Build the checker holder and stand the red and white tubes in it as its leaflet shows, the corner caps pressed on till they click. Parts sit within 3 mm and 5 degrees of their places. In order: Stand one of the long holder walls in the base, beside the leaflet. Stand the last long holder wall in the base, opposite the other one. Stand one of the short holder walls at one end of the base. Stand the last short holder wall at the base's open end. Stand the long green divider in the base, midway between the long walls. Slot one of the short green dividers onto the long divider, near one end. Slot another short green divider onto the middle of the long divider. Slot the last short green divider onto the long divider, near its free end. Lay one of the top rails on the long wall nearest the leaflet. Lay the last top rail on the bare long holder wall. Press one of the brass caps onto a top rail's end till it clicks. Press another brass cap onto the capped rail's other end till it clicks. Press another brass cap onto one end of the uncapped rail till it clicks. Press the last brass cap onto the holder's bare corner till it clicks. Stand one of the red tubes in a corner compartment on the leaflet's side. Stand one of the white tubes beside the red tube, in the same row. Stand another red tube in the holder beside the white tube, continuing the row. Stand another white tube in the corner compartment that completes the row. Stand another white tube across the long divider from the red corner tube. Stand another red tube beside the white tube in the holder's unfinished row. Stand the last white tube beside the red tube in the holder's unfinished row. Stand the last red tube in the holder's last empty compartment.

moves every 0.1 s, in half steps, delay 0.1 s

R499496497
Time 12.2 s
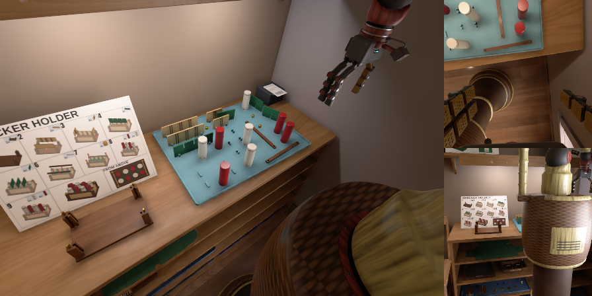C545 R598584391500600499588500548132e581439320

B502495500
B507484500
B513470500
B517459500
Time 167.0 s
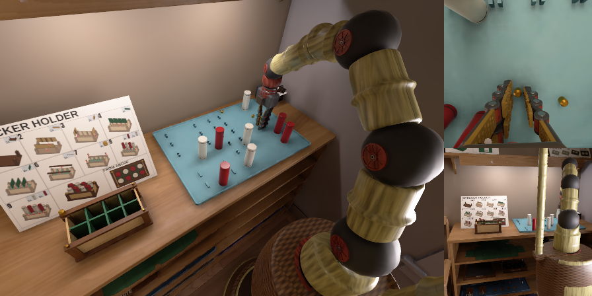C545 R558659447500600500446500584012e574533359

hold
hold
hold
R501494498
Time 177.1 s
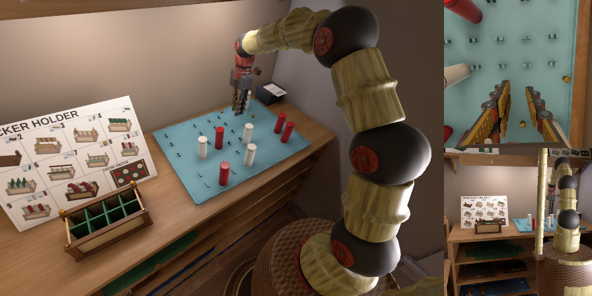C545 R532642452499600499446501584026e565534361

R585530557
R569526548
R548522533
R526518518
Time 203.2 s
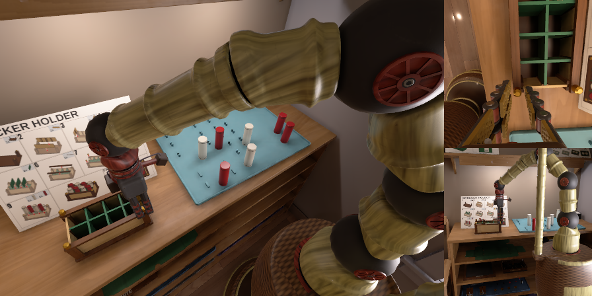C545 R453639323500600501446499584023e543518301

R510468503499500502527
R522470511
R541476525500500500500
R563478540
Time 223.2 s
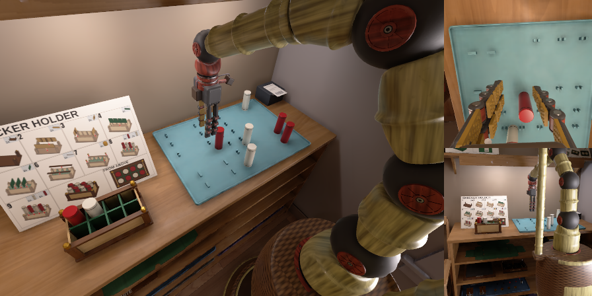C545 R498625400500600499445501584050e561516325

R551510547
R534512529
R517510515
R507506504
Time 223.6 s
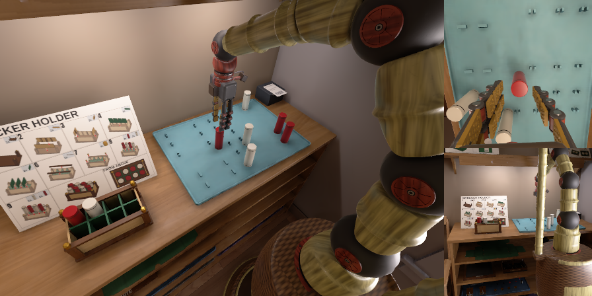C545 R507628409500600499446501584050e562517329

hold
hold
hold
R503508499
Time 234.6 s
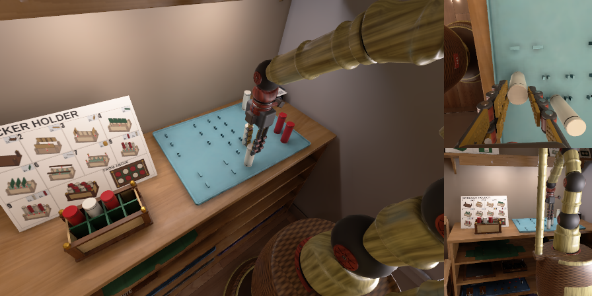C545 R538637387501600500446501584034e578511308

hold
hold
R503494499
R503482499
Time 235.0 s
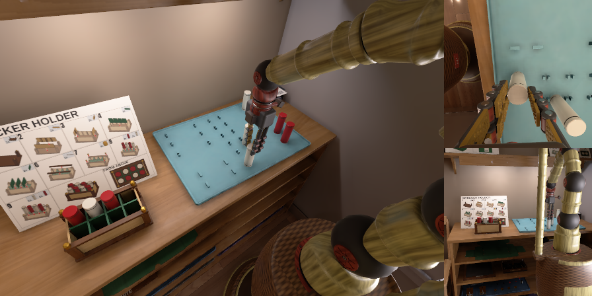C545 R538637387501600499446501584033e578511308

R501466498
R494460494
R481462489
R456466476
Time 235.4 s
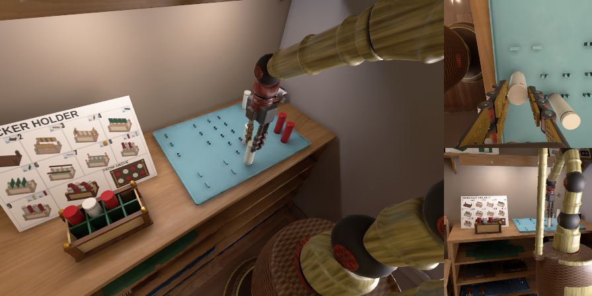C545 R537632387501600500446501584033e579510306

R431470464
R409472453
R396474448
R391474444500500504500
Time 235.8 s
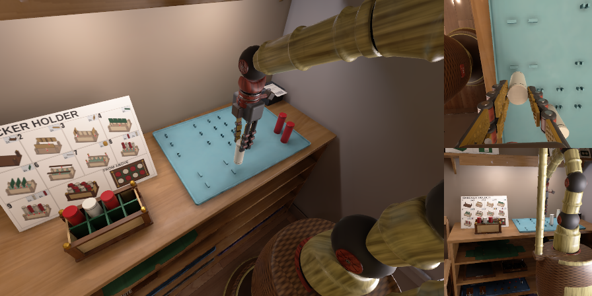C545 R520625378502600500446501584033e576509303

R390476442
R392474443
R391474444
R391474444
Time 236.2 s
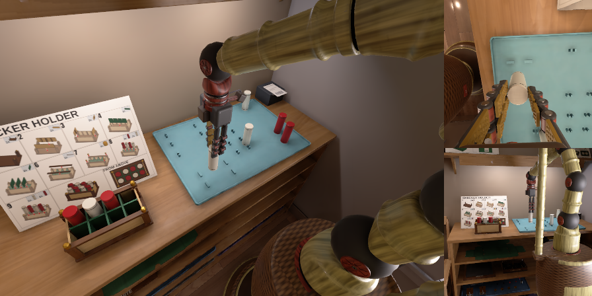C545 R495620365501600501446500584033e569510304

R391476444
R391474444
R391474444
R391474444499502502500
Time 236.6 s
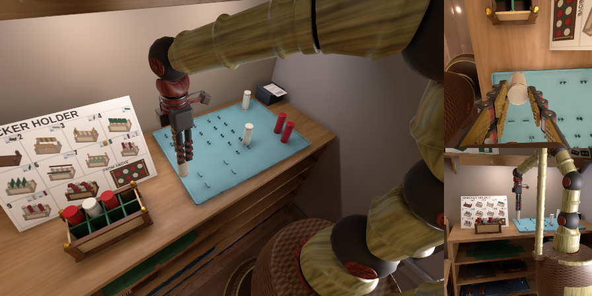C545 R474616355501600501446500584033e561511306

R391476444
R396482448
R406490451498500503500
R426500460
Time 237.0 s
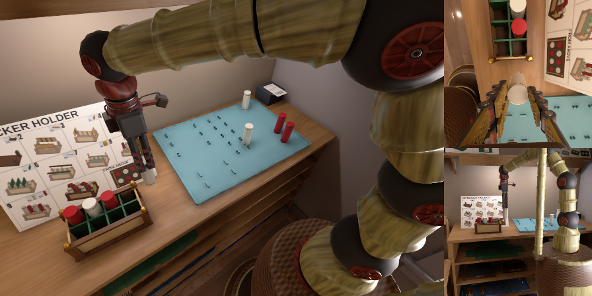C545 R448611341502600501447500585033e542516307

R446512473
R470518484
R490516494
R501508498
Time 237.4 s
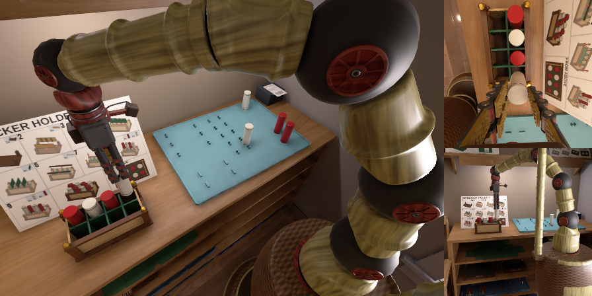C545 R437615336501600500446501584033e535520307

hold
hold
hold
R503508499
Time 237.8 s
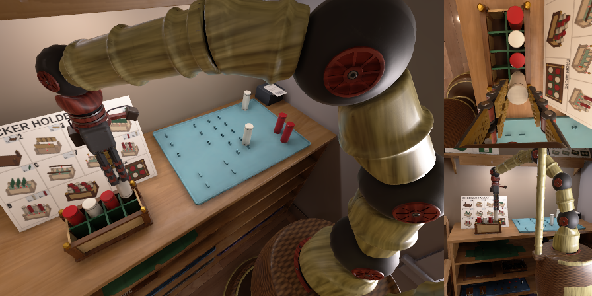C545 R437616336500600500446500584033e535520307

R503522499
R503538499
R501550498502500501500
R503556499
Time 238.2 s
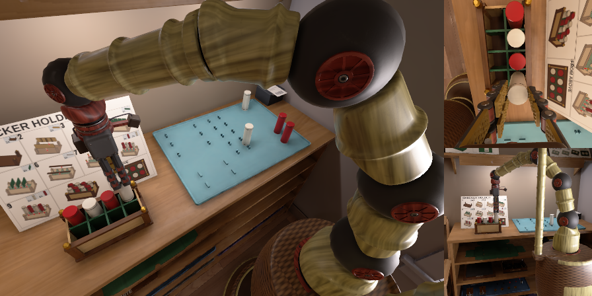C545 R437625336500600500447500585033e533521307

R503552499
R503538499
R503522499
hold
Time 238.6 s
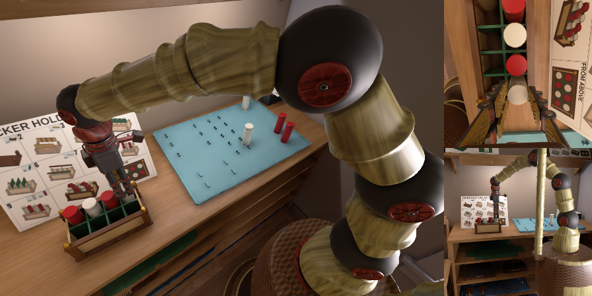C545 R437634336500600500447500585033e531524308

hold
R503496499
hold
hold
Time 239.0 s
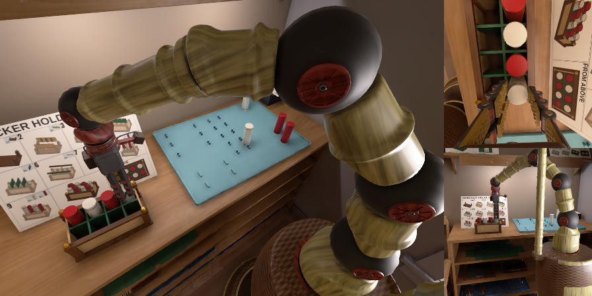C545 R437635336500600500446500584033e531524308

hold
R504498498
R504504498500500500510
R503502499500500500509
hold
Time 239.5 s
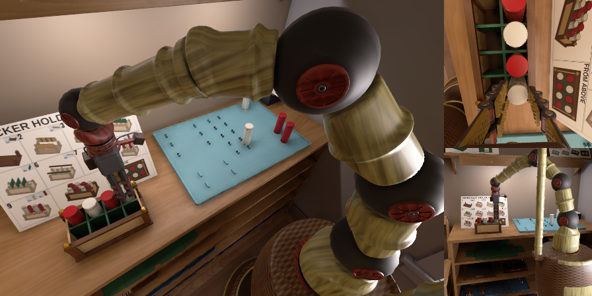C545 R437635335500600500447500584033e530524308

hold
hold
hold
R504494498
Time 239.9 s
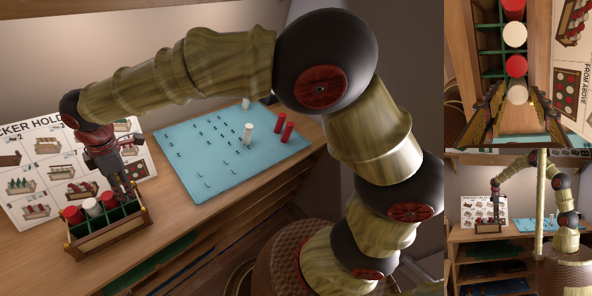C545 R437635336500600500447500584042e530524308

R504482498
R504468500500500500508
R510462506
R521468515
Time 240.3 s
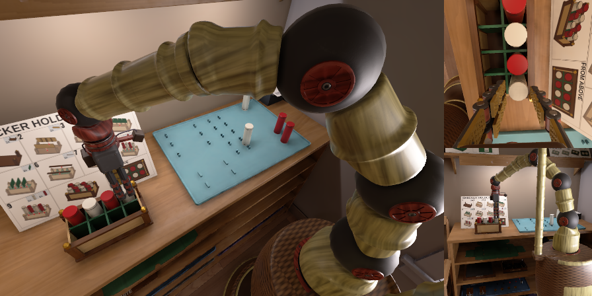C545 R437631336500600500446500584042e532523308

R543476533
R565482551
R585488565
R597492572
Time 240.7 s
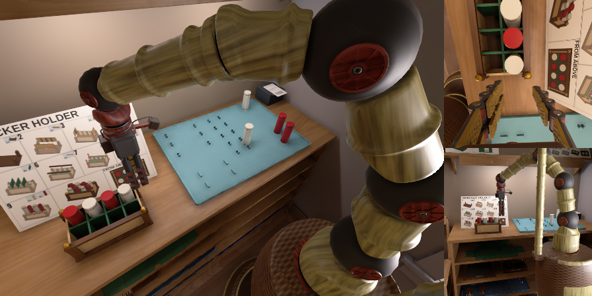C545 R450627346500600500446500584050e542518310

R600496574
R599496575
R601496576
R601496576
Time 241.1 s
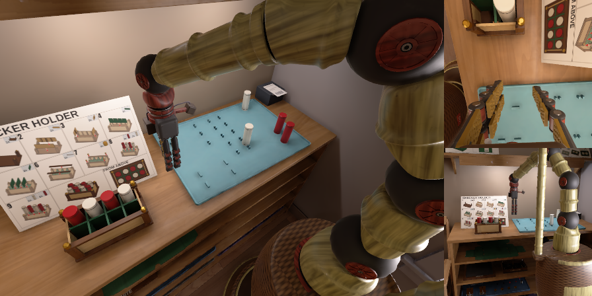C545 R472627363499600500446500584050e554514312

R601494576
R600494578
R600496578501498498500
R603496578
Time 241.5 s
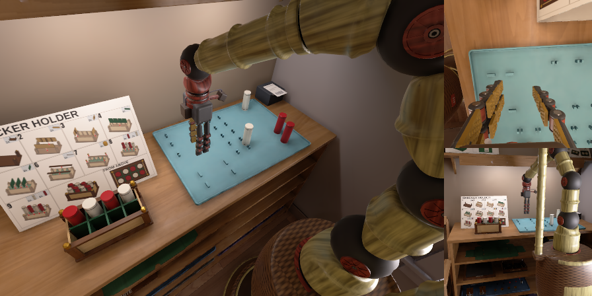C545 R490626379499600499446500584050e561513314

R603496578
R600496578502500497500
R600496578
R600496578
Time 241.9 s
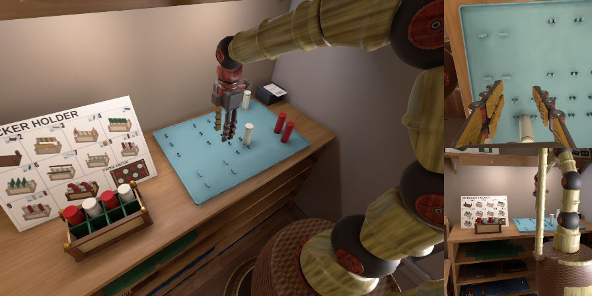C545 R515626398499600499446500584050e568513319

R596496573
R588498567
R574500556
R557504545
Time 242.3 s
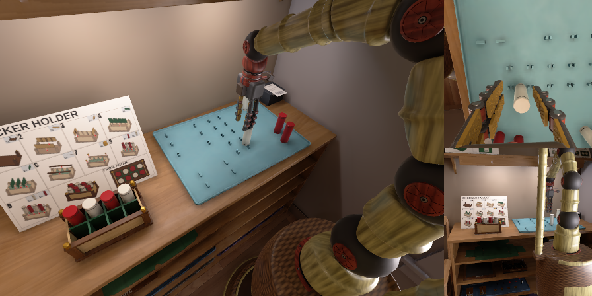C545 R533626413499600499446500584050e572514325

R536508529
R520508514
R509504505
hold
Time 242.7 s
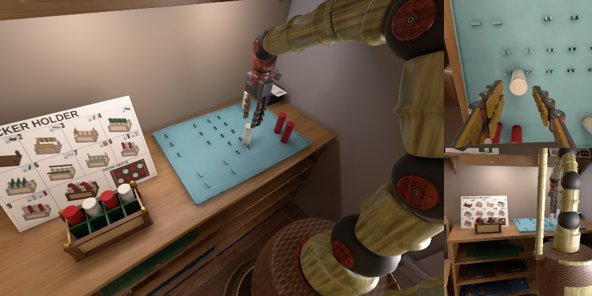C545 R538628417500600500446500584050e573515327

hold
hold
hold
R501508498
R498520499
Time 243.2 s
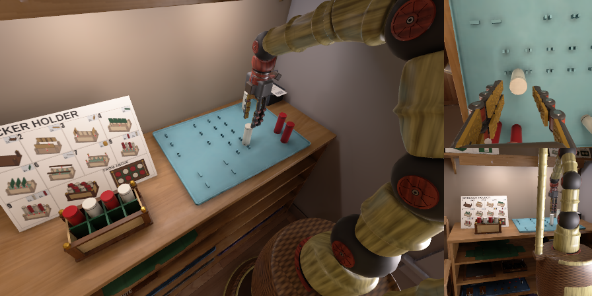C545 R538628417500600500446500584050e573515328

R498532499
R500534500
R501526498
R502514497500500500460
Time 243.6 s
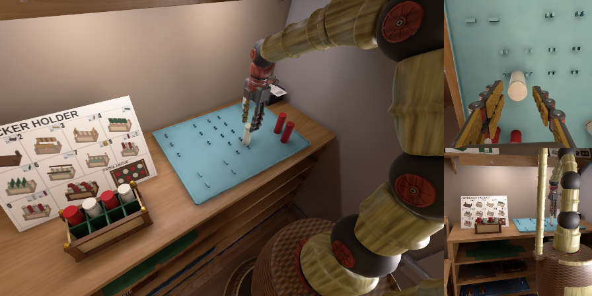C545 R538636417500600500446500584050e571517331

R502504497500500500460
R503500499500500500460
R503498499
hold
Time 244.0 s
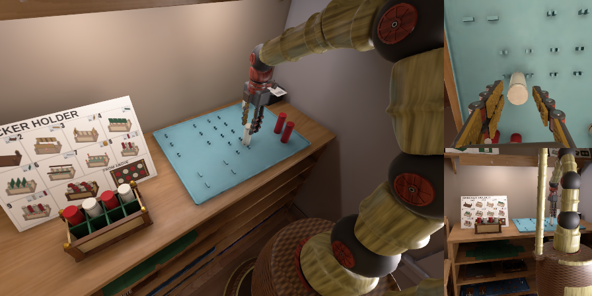C545 R538637417501600500446501584047e571517331

R501496498500500500460
R501496498500500500464
hold
hold
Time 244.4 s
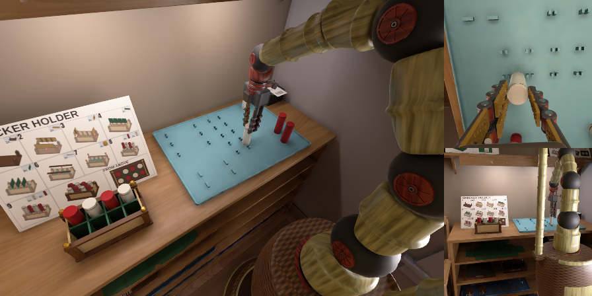C545 R538637417501600500446501584034e571517331

hold
R501494498
R501480498
R501466498
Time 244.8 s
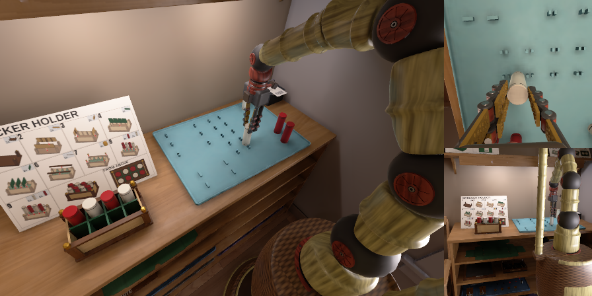C545 R538637417501600499446501584033e571517331

R496460491
R486464480
R466466463500498500500
R446470442499494502500
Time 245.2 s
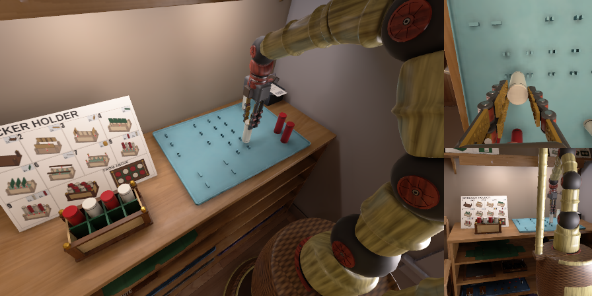C545 R536629414501600500446500584033e572514325

R429472423499490502500
R419474412500488500500
R416474410499484502500
R416476410497482501500
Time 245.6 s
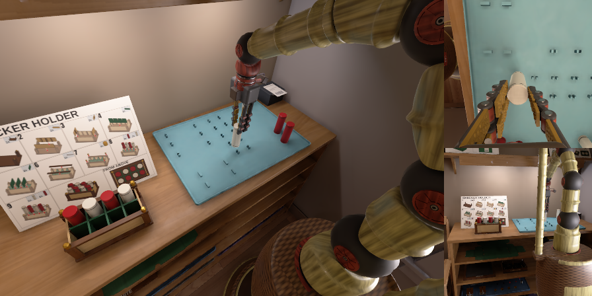C545 R519624397501600501439500579033e571511315

R418476411497480501500
R417476409498480503500
R417476409498480503500
R419476410499480502500
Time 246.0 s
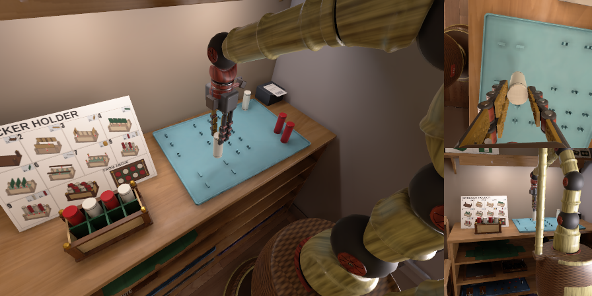C545 R501620377501600501428500570033e569510307

R416474410497480501500
R416474410496480502500
R416476410498480503500
R417476409499482502500
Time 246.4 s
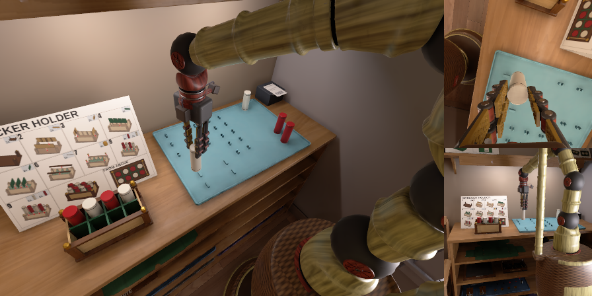C545 R482615358501600500419500558033e565510304

R417476409499482502500
R416476410496480502500
R415478412496480502500
R411478415499480502500
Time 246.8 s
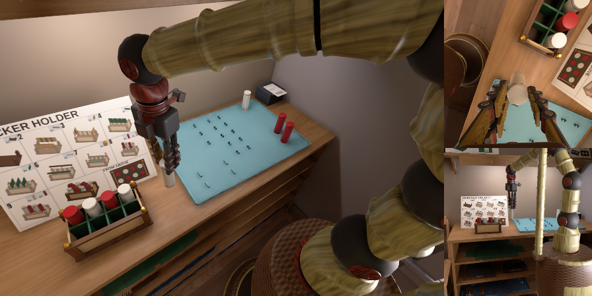C545 R464610338501600500411501546033e557511302

R407482417499480502500
R403488421499480502500
R398496430499480502500
R395502438498482503500
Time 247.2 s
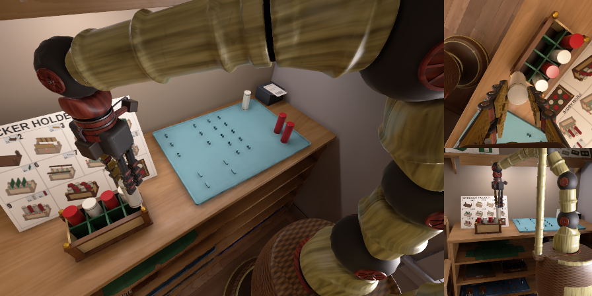C545 R443608320501600501405501532033e541516299

R395510449498486503500
R402518461499490502500
R418522470499494502500
R439522478
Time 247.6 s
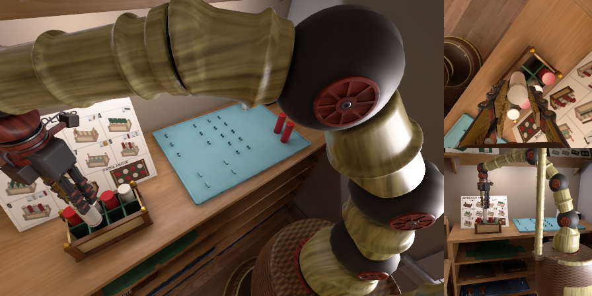C545 R421611309502600500403502523033e523525298

R465518488500498504500
R487516495
R498508499
hold
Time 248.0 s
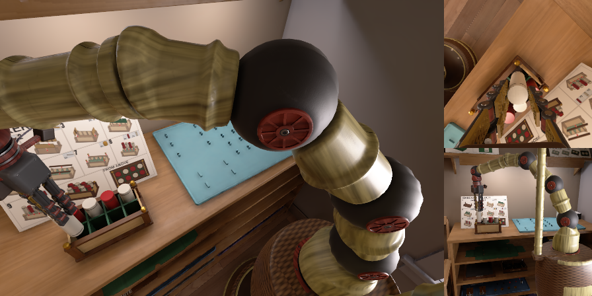C545 R414616306500600500402500522033e518528297

hold
hold
R502506501
R503520502
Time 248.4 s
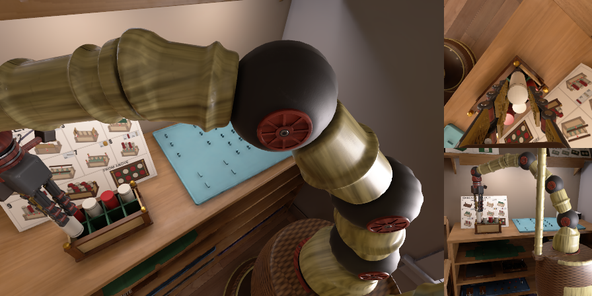C545 R414616306500600500402500522033e518529297

R503538502
R503548499
R503554499
R504552498
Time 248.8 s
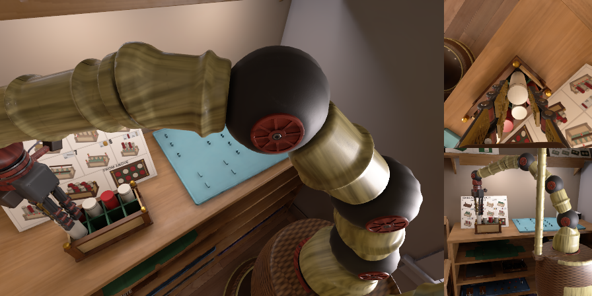C545 R414624307500600500402500522033e517530298

R503538499
R503522499
hold
R503498499
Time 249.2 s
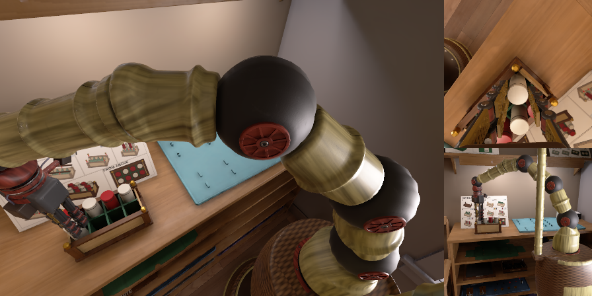C545 R414634307500600500402500522033e515533298

hold
hold
R504500498
R504504498500500500510
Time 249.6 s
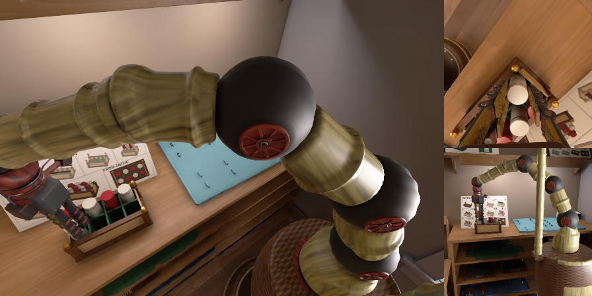C545 R414635307500600500402500522033e515533298

R504502498500500500509
hold
R504496500
hold
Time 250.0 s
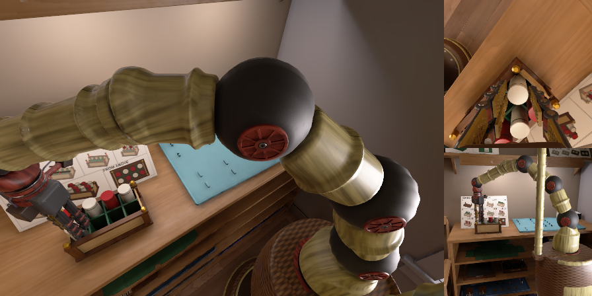C545 R414635307500600500402500522043e515533298

hold
R503494499
R503480499
R504464500500500500508
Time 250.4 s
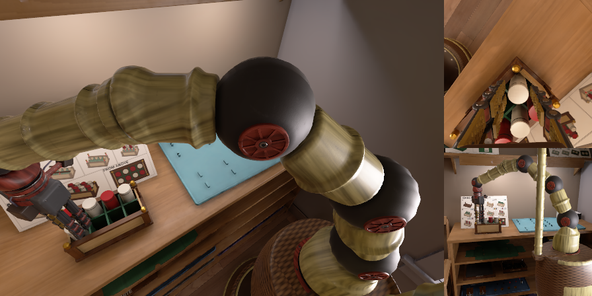C545 R414635307500600500402500522042e515533298

R513460505
R529464515
R553468532
R575468549
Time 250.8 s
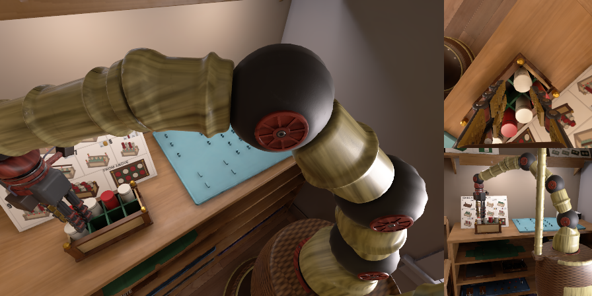C545 R420627311500600500402500522044e521528299

R593470562500502500500
R603472569
R608478569501502498500
R608484569501502498500
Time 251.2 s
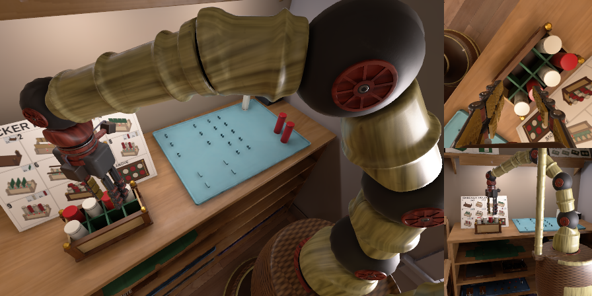C545 R441622325499600500403499523050e539518303

R607490571501504498500
R609492572
R610494573501502498500
R610498573
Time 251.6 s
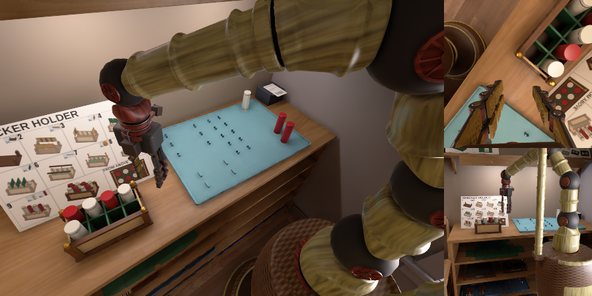C545 R464621341499600499403499525050e556512304

R609500572502502497500
R609502572502504497500
R610502573
R610502573501502498500
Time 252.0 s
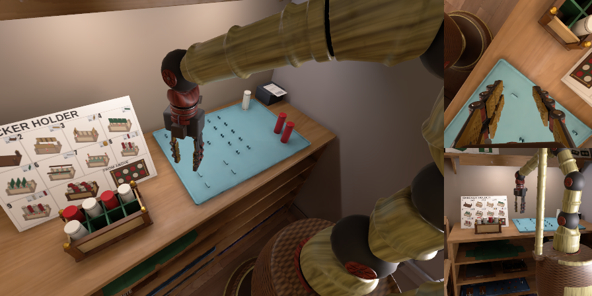C545 R488621357499600499404499527050e568510304

R609502574501504498500
R609502574
R608502573502502497500
R609502572502502497500
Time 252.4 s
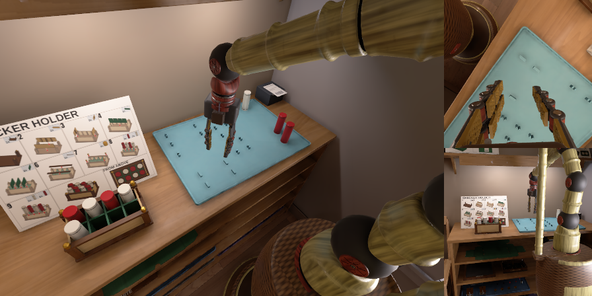C545 R511622374499600499404499529050e576509303

R610502573502502497500
R612502574502504497500
R610502573
R609502574502502497500
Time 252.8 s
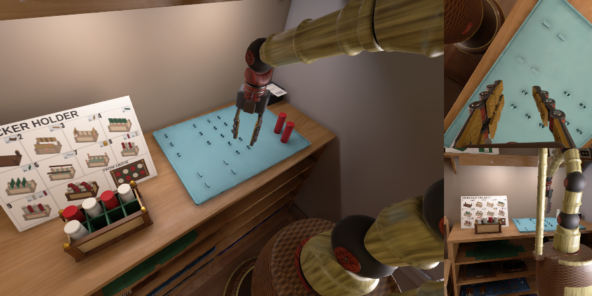C545 R534624389499600499405499531050e579509306

R609502574502502497500
R609502574
R610502573502504497500
R610502573
